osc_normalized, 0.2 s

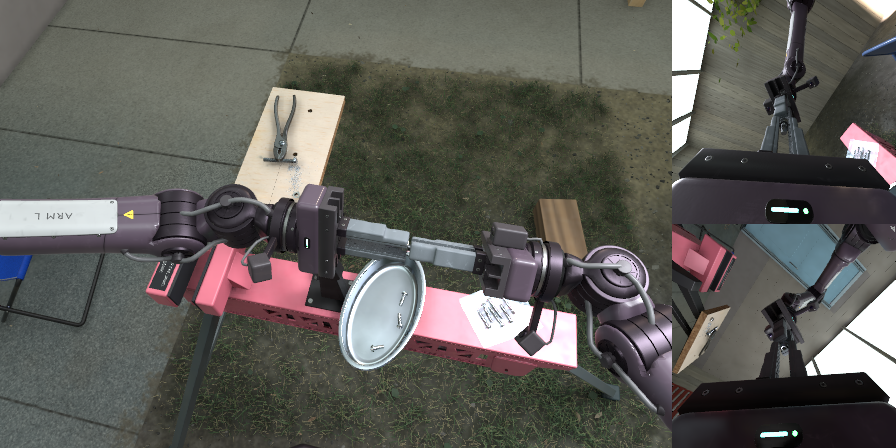R 450 -144 369, 0 100 0, -68 0 73, 12. L 449 -117 369, 0 -100 0, -36 0 -93, 12. Camera 191 -131 878, 47 16 -87, 22 -97 -6

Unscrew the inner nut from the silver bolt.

[0.000, 0.000, 0.000, 0.001, -0.174, 0.000, 0.99, 0.000, -0.005, 0.002, 0.001, 0.166, 0.001, 0.99]
